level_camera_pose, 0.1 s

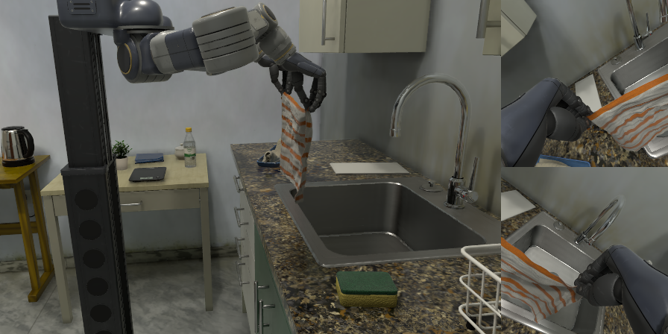R 146 137 1032, 8 100 5, 99 -8 13, 0, tips 15 44 124, 22 51 126, 4 48 125, -12 47 121, -28 49 110. L 108 136 1324, 14 99 -8, -98 13 -12, 0, tips 14 -45 122, 22 -52 126, 2 -49 127, -13 -46 122, -27 -49 109. Base. Camera 1334, 0 27 96, 100 1 0
R536534508508600505599492513000t500500500i500500500m500500500r500500500l500500500 L527534581514599492402513488000t500500500i500500500m500500500r500500500l500500500 B500500500

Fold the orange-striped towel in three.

R536534508509600499599491512000t504532483i496478490m500491495 L527534581511599504401511488000t506472484i497522490m503511493r500499500
